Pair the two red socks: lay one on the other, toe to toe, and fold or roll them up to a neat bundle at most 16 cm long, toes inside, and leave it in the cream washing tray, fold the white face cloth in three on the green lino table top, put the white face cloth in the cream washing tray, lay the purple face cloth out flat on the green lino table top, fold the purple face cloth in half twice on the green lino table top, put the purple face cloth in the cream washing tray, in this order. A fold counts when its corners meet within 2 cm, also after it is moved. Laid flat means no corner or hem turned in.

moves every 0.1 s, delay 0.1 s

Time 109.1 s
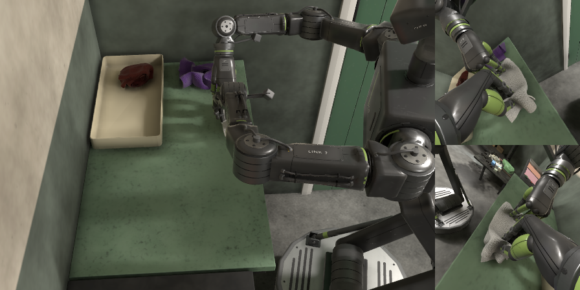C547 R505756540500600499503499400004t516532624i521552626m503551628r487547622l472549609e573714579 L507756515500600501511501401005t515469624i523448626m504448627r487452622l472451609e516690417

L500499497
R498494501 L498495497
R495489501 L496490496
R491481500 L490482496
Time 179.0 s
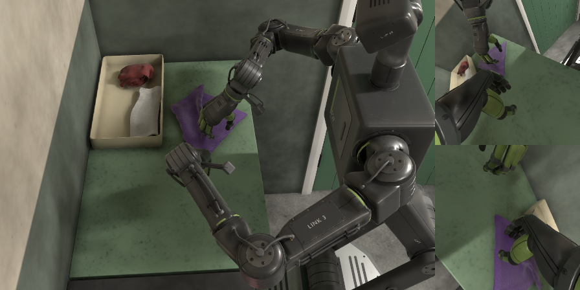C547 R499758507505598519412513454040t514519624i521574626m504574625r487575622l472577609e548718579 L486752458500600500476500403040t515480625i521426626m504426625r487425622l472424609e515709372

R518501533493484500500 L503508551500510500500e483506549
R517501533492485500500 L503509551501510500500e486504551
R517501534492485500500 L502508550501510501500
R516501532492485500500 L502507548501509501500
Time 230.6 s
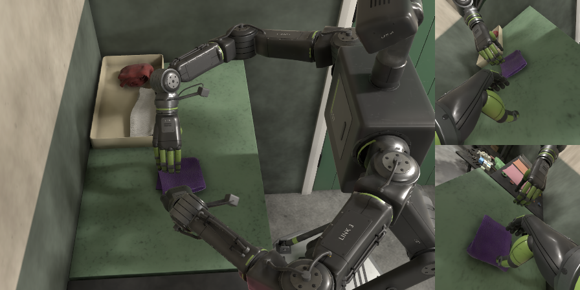C547 R467752471500600500506500400066t515506624i520588626m504587625r488588621l472590609e515708548 L476750422497600508530509405066t515494624i521413626m504413625r487413622l473412610e535693344

R502500500500500500500 L500499499500499500500
hold
hold
hold
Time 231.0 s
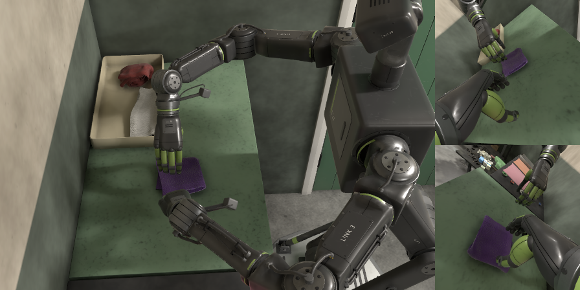C547 R467752471500600500506500400066t515506624i520588626m504587625r488588621l472590609e515708548 L475751420497600508531509405066t515494624i521413626m504413625r487413622l473412610e536693343

hold
R501498500500503501500t500513500i501490500m500488500r500488500l500489500 L499499497
R501498499500506501500 L496498493500501500500
R502498498500510501500i500490500m500489500r500490500l500490499 L492497488
R502498497501514502500t500503500i500495500r500496500 L489496483500501500500
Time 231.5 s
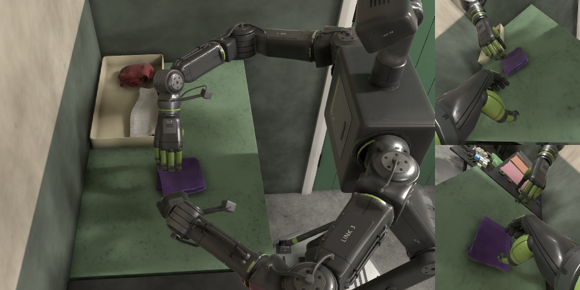C547 R467752470499600500500500400046t515517624i521579626m504577626r488577622l472579609e515708549 L474750418497600508530509405066t515494624i521413626m504413625r487413622l473412610e536694343

R501498496501516503500t500499500i500499500m500499500 L487495480500501500500
R501498496501517503500t501506499i500495499m500498499e502493507 L486496479500501500500e497499502
R502498496500518503500t500501500i500498500m499500500e501492506 L485496479500501500500
R502497495500518503500t500506499i500495499m500498499 L485495479
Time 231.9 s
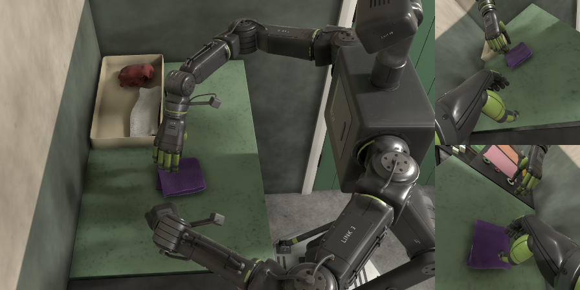C547 R467752468496600503475502403039t515520624i521574625m504574625r488575622l472577609e517706552 L467749409498600509529509405066t515494624i521413626m504413625r487413622l473412610e536694343

R502497495500517503500t500498500i500501500m500501500 L486495479500502500500
R502497495501517503500 L486496480
R502499496501518502500t500497501 L487496481499501500500
R501499495501518503500 L489496483499501500500
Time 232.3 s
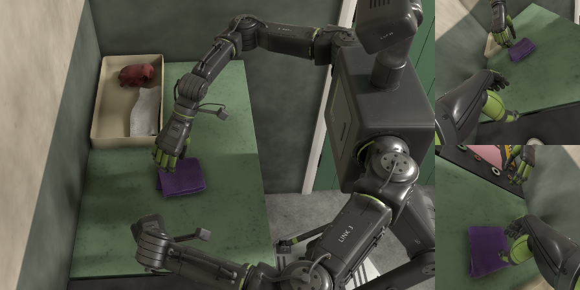C547 R468751466493600506451501413039t515520624i521574625m504574625r488575622l472577609e517704553 L460748400498600509527509404066t515494624i521413626m504413625r487413622l473412610e534695344

R501500494501517503500 L493497489
R502501494502517503500 L496498495
R502503495503517502500 L499499498
R502503494503518502500e492499483
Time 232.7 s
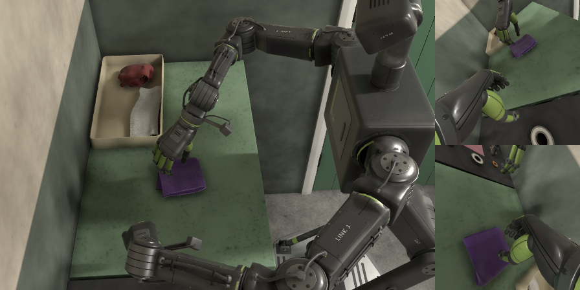C547 R468752463491599511427501431040t515519625i521574625m504574625r488575622l472577609e514704548 L457747395498600509526509404066t515494624i521413626m504413625r487413622l473412610e532695346

R502503494503518503500
R501503494503517503500 L501498501
R501503494503517503500
R501503495503517503500
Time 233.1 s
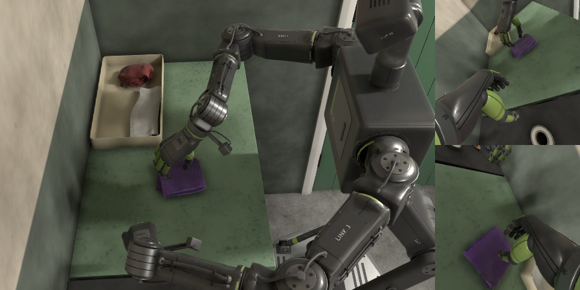C547 R468754461491598517413501450040t515519625i521574625m504574625r488575622l472577609e511704542 L457747395498600509526509404066t515494624i521413626m504413625r487413622l473412610e532695346

R501503495503517503500
R501504495503517503500
R502504494503517502500
R501504495503517502500e495500471
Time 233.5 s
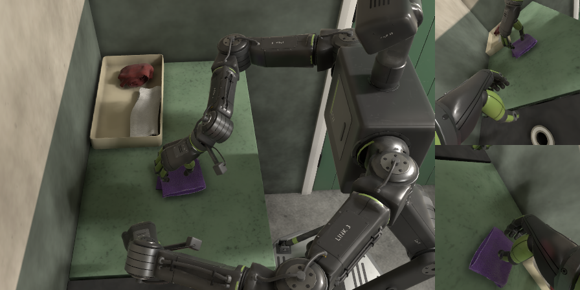C547 R468756459493597524403499475040t515519625i521574625m504574625r488575622l472577609e509706531 L457747395498600509526509404066t515494624i521413626m504413625r487413622l473412610e532695346

R501503495503517503500
R501502495503515503500
R501502497502511502500
R501501499502507501500
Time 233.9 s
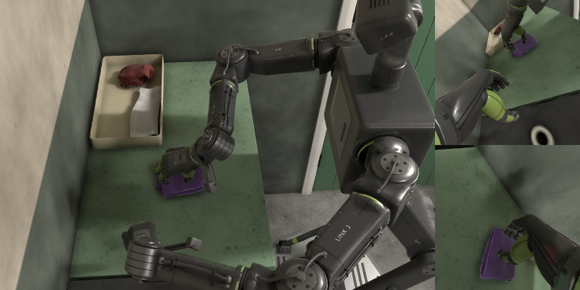C547 R468758456496595530400496498040t515519625i521574625m504574625r488575622l472577609e507707520 L457747395498600509526509404066t515494624i521413626m504413625r487413622l473412610e532695346

R501500500501504500500
R501499500500501500500
hold
hold
hold
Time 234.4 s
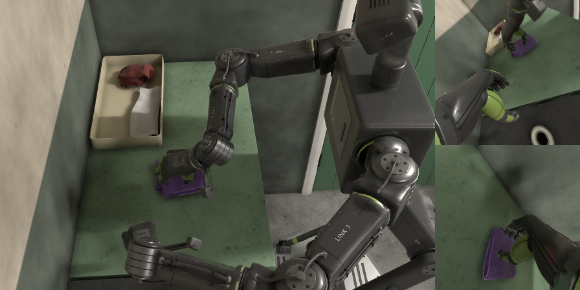C547 R468758456497595531400496503040t515519625i521574625m504574625r488575622l472577609e507708516 L457747395498600509526509404066t515494624i521413626m504413625r487413622l473412610e532695346

hold
R501498502
hold
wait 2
R500505501502499501500
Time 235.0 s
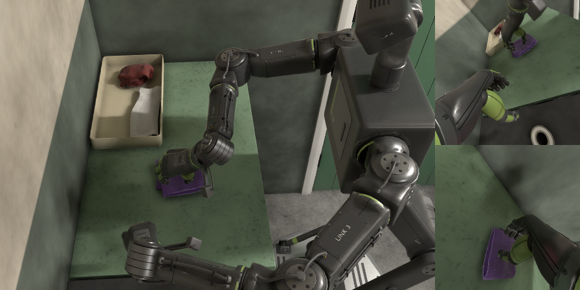C547 R468758456497595531400496503040t515519625i521574625m504574625r488575622l472577609e507708517 L457747395498600509526509404066t515494624i521413626m504413625r487413622l473412610e532695346

R499510502504498502500
R499514502505497502500
R499515502504497502500
R500514502
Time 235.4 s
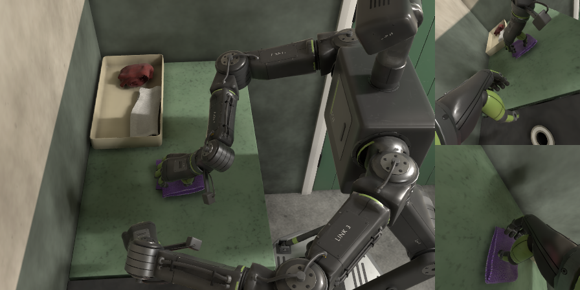C547 R467763457494593537400493499040t515519625i521574625m504574625r488575622l472577609e508709515 L457747395498600509526509404066t515494624i521413626m504413625r487413622l473412610e532695346

R501511501
R501508501
R501507502t501501500
R501507502
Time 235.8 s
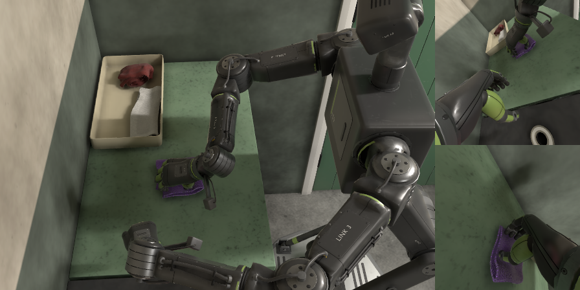C547 R467766456493593537400493498040t513519624i521574625m504574625r488575622l472577609e508711515 L457747395498600509526509404066t515494624i521413626m504413625r487413622l473412610e532695346

hold
Rt503501500
Rt504501500
Rt505501500
hold
Ri501501501
R501505503500500499500t506502501m500500501
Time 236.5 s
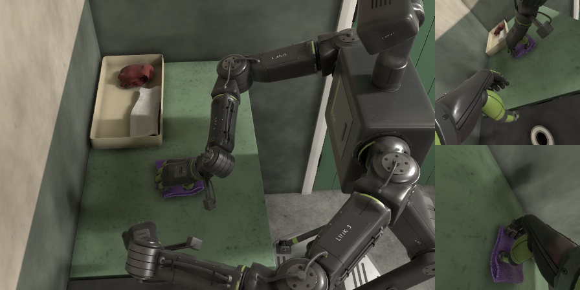C547 R467767456493593537400493498040t513519624i521574625m504574625r488575622l472577609e508712514 L457747395498600509526509404066t515494624i521413626m504413625r487413622l473412610e532695346

R500504503500500495500
R500504503500500494500t506502501
R501505502500500496500t506502501
Rt506502500
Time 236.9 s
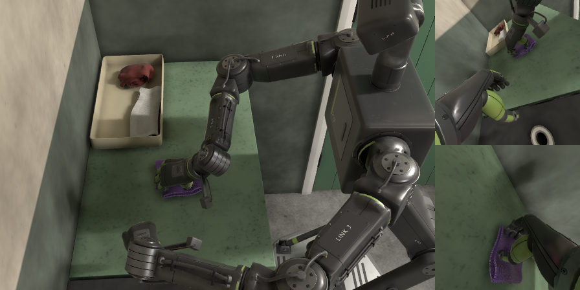C547 R466766456499593537400499498040t514519625i521574626m504574626r488575622l472577609e508711514 L457747395498600509526509404066t515494624i521413626m504413625r487413622l473412610e532695346

Ri500502500m500500499
hold
R502505502500500501500
R502504502500500503500
R502504502500500504500
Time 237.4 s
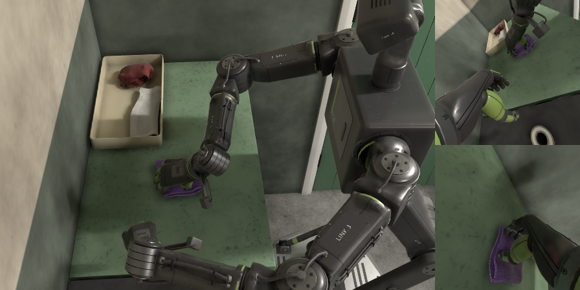C547 R467766456498593538400499498040t514519625i521574625m504574625r488575622l472577609e508711514 L457747395498600509526509404066t515494624i521413626m504413625r487413622l473412610e532695346

R502504502t506502500
hold
hold
Rt502506500i500495500m500496501r500495500l500494500
Rt501505500
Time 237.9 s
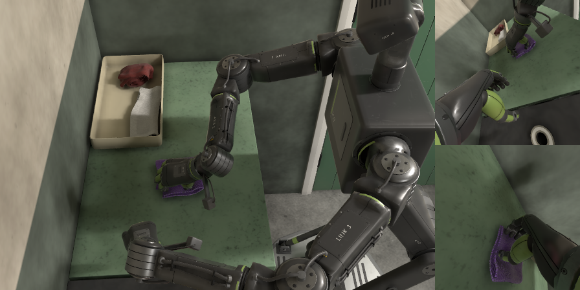C547 R467766456495592538400495498040t514519624i521574626m504574625r488575622l472577609e508712514 L457747395498600509526509404066t515494624i521413626m504413625r487413622l473412610e532695346

Ri500494500m500495500r500495500l500494500
Rt501501500i500494500m500494500r500495500l500495500
Ri500493500m500494500r500495500l500495500
Ri500493500m500494500r500495500l500495500
